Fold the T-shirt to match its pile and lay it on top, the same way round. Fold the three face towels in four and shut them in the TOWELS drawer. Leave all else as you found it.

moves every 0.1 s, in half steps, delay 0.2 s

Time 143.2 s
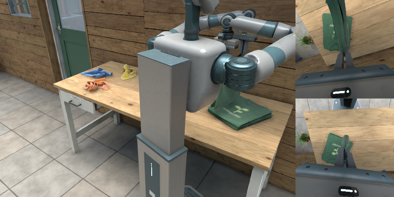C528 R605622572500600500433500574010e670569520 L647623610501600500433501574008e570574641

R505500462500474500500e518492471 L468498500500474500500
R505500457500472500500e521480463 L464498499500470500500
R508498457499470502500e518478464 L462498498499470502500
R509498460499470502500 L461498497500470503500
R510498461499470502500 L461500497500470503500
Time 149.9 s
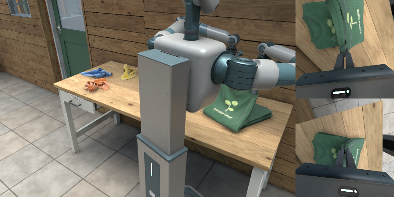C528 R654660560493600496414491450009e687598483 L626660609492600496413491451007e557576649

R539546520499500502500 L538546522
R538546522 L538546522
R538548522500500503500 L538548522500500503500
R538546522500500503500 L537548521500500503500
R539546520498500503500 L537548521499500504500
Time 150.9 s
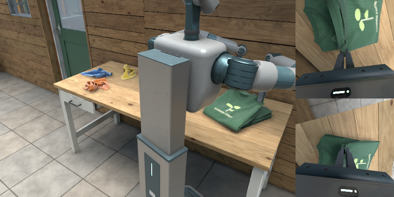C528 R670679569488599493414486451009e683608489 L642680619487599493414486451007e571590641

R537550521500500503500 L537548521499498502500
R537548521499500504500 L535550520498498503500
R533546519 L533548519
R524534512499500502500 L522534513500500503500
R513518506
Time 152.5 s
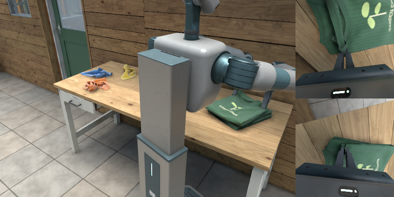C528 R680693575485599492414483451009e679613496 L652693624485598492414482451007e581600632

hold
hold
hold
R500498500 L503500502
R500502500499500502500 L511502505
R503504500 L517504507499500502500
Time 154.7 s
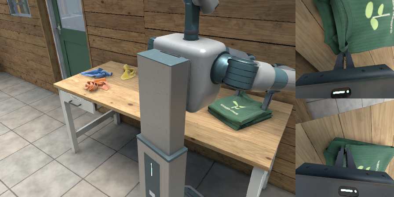C528 R682697575482598490415479452009e677615500 L657697627482598489415479452008e589605622

hold
R500500497
hold
L500502500
hold
hold
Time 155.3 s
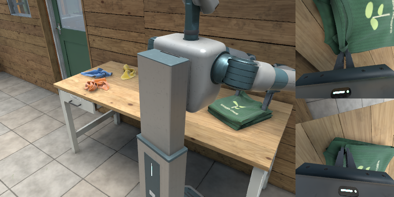C528 R682697575482598490415479452009e677615500 L657696627482598490415479452007e589605622

L500502500
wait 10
R503502500501500496510 L502502501502500497510
R504502501502500494512 L505504503503500495513
R506502502504498491500 L507504505506500492500
R508500503507498490506 L505502503505500489506
R508500503507500490500 L505500503505500489500
R508500503504500491506 L505500503505500489506
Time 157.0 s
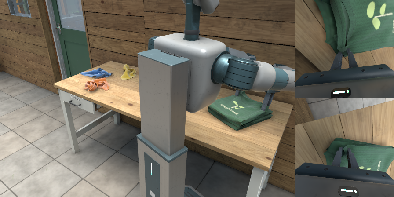C528 R683697576485598491414483451027e678614499 L659697628484598491414482452027e587604624

R507500505503500492500 L508500503504500491500
R507500505503500492507 L508500503505500493506
R507500505 L507498505503500495500
R508500503503500495506 L507498505503500495506
R508498503 L507498505503500495500
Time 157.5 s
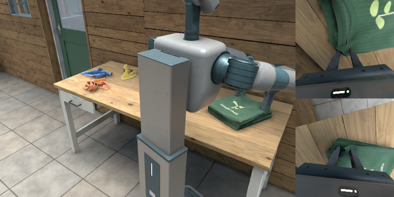C528 R685698577491599494414489451040e679614498 L660697628490599494413489451039e585604626

R507498505502500497506 L507500505503500495507
R507498505502500497500 L507500505
R507500505502500497506 L505500503501500496506
R508500503502500497500 L507498505
R508500503502500497500 L505498503502500497500
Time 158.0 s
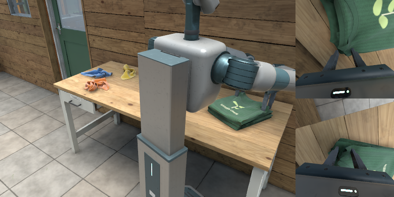C528 R686697578493600496413491451058e679614497 L662697629493600496413492451058e585603626

hold
L502500501
hold
L500500500
hold
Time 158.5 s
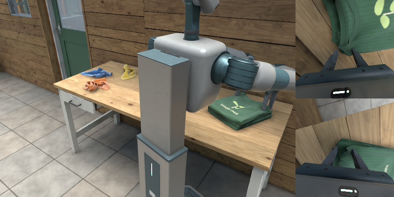C528 R688698578494600497413493451059e679614498 L663697630494600497413493451058e585604626

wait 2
R498478499 L498478499
R498456499 L498456499
R498438499501502498500 L499438502
R497430498501504498500 L496430499500502497500
R498430489501510496500 L488430499501508496500e483458525
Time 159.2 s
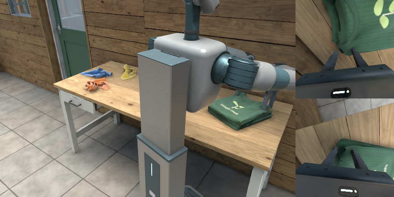C528 R688694578494600497413493451058e680612497 L663694630494600497413494451058e585601628

R500432483502514494500e518464478 L483432500502514494500e476454527
R502436472503518492500 L476436503502518494500
R501438467503518492500 L471438504502518494500
R503440461502516494500 L468440504502516494500
R503446461502516494500 L468446504502514494500
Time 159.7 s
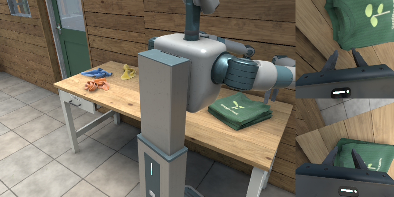C528 R688681576498600499409497458058e684605491 L661681631497600499410497457058e578591635

R501460471 L476460503501510496500
R500476483 L484476501
hold
L496496499
hold
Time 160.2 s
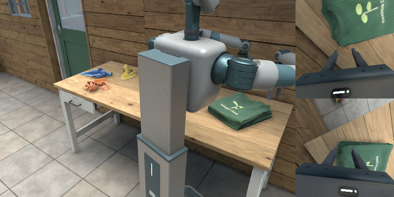C528 R689673570501600500406501465058e686601485 L656672632501600500406501465058e572587640

L497498498
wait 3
L498496499
hold
hold
R479508505500496500486 L493508485500496500486
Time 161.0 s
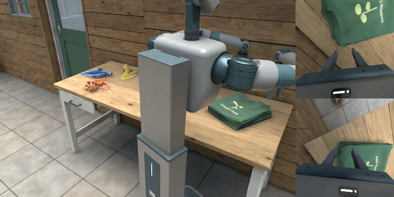C528 R689673570501600500406501465058e686601485 L656672632500600499406500465058e572587640

R463518511500490500471 L487518474502492501471
R450528516502486501500 L482530463502486501500
R446534518502482501480 L482534463502484501480
R450540516502480501500 L481542465500482500500e502518497
R455546512500478500500 L483548469500480500500
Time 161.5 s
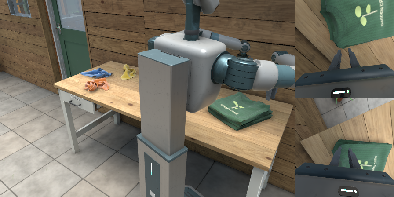C528 R683676572500600500409500460008e685604487 L654676627500600500409500459008e572588640

R465554505500484500500 L484556474
R476560500 L487560481500490500500
R483562496 L491562489
R489560495 L490560493
R493544495 L492544497
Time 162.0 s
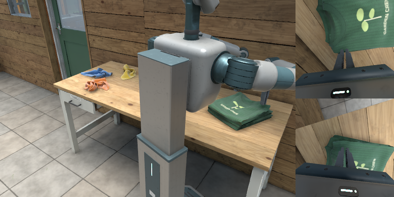C528 R676687573500600500413500451008e683610489 L652687623500600500413500451008e572593639

hold
hold
R498500499
hold
hold
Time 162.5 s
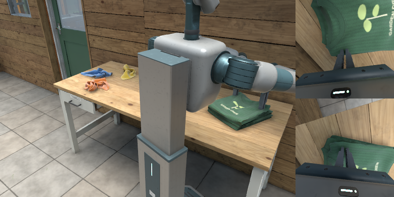C528 R676693573500600500413500451008e682613489 L651693622500600500413500451008e572597639

L498500499
R498500499
R498502499 L498502499
L498502499
R498502499 L498504499
R498502499 L498504499
R498504499 L498504499
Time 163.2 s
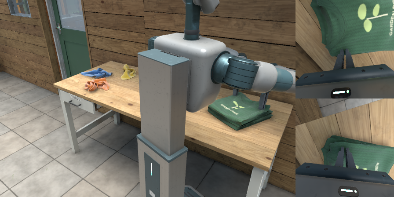C528 R676694573500600500413500451008e682614489 L651694622500600500413500451008e572597639

hold
R498502499 L498502499
R498502499 L498504499
R498502499
R498504499 L497504498
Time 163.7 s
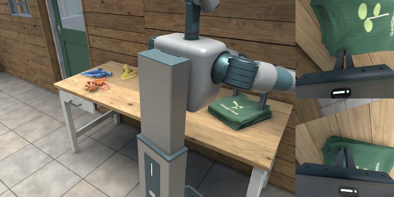C528 R676695573500600500413500451008e682614489 L651695622500600500413500451008e572598639

hold
R498500499 L497504498
hold
L497504500
R498500499
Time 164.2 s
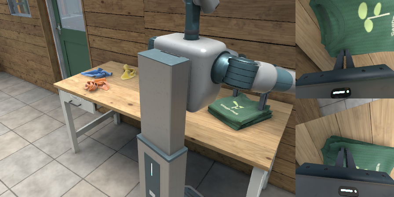C528 R676695573500600500413500451008e682614489 L651696622500600500413500451008e572599639

hold
hold
hold
hold
R500498500500500500507 L502500501500500500507
R503498502500500500514 L504500501500500500514
